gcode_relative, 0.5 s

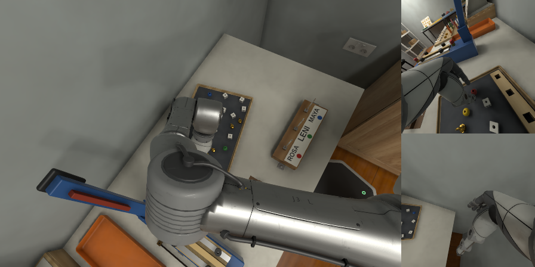R 624 -40 461, 0 0 -100, 100 0 0, 104, tips 9 -10 133, 25 112 135, 7 113 135, -11 113 131. L 538 430 47, 12 7 -99, 53 -85 0, 15, tips 15 -29 134, 17 -73 135, 7 -47 80, -11 -43 71. Camera 331 442 778, 34 -12 -93, -63 -77 -13

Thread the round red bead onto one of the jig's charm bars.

T2 G91 G1 X0.0 Y1.4 Z-17.9 A0.0 B0.0 C0.0 S8.2
T2 M100 (thumb) 1.2 -5.5 0.0
T2 M100 (index) 0.1 4.6 0.1
